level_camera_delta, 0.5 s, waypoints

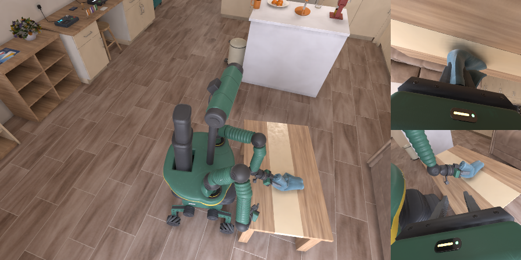R 364 1407 589, 44 57 69, 84 0 -54, 45. L 629 1595 819, 83 54 -12, 13 2 99, 24. Base. Camera 2103, 0 76 64, 100 0 0

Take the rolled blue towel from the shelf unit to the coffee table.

R500500500 L496506500503503499491 B500500500
